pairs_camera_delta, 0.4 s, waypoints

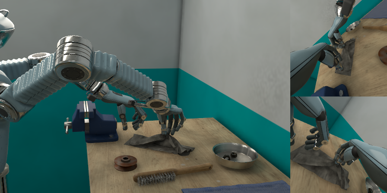R 77 131 1151, -3 96 27, 39 -24 89, 0, tips 16 79 126, 25 91 127, 7 92 127, -11 90 123, -28 93 106. L -56 111 1156, -2 96 28, -97 5 -23, 21, tips 16 -70 129, 25 -108 127, 6 -108 127, -11 -109 123, -28 -112 106. Camera 500, 3 -96 -27

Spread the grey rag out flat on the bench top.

R: position x=+4 y=-7 z=+5 rotation rx=+0.1 ry=-1.4 rz=-0.4 thumb thumb_x=+2 thumb_y=+16 thumb_z=-6 index index_x=-3 index_y=-10 index_z=-3 middle middle_x=-1 middle_y=-6 middle_z=-1 ring ring_x=+0 ring_y=+1 ring_z=+0 little little_x=+0 little_y=+1 little_z=+0 | L: position x=+0 y=+0 z=+0 thumb thumb_x=+0 thumb_y=+0 thumb_z=+0 index index_x=+0 index_y=+0 index_z=+0 middle middle_x=+0 middle_y=+0 middle_z=+0 ring ring_x=+0 ring_y=+0 ring_z=+0 little little_x=+0 little_y=+0 little_z=+0
